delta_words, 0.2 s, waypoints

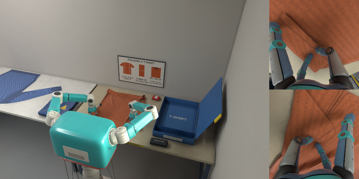R -17 1441 1501, 1 100 1, -95 0 31, 13, tips 0 -13 123, 91 0 113, 0 13 123, -93 0 111. L -416 1441 1591, 0 100 0, 95 0 -32, 13, tips 0 13 123, 96 0 109, 0 -13 123, -93 0 111. Base. Camera 1456, 0 58 82, 100 1 0

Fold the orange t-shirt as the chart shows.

R left 2 down 4 near 4 tipaway 0 open 3t500500501i504500497m500503501r497500497 L left 2 down 1 near 2 tipaway 0 open 1t500500500i500500500m500500501r496500496 B500500500
